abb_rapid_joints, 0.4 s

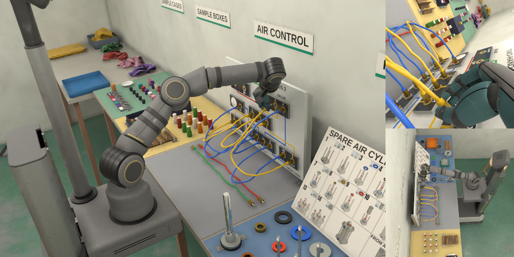R joints -21 52 -52 54 -102 -88 61, 616 79 276, 31 1 -95, -4 100 -1, 8, tips 12 30 104, 17 51 105, 3 52 105. Torso joints 580. Base. Camera -88 -922 881, 34 81 -48, 89 -44 -12
MoveAbsJ [-20.6,52.0,-51.7,54.2,-101.5,-87.9,61.0], vmax, fine, tool0;
g_MoveTo 8.3;
Set_thumb [12.2,30.5,103.9];
Set_index [17.5,50.6,105.2];
Set_middle [3.3,52.2,104.8];
Set_torso [580.2];
Set_base [0.0,0.0,0.0];

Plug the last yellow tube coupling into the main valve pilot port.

MoveAbsJ [-16.2,56.7,-50.0,45.7,-100.0,-88.9,63.1], vmax, fine, tool0;
g_MoveTo 0.0;
Set_thumb [14.7,47.7,96.9];
Set_index [16.8,38.2,100.7];
Set_middle [3.7,47.6,103.2];
Set_base [0.0,-0.2,0.0];
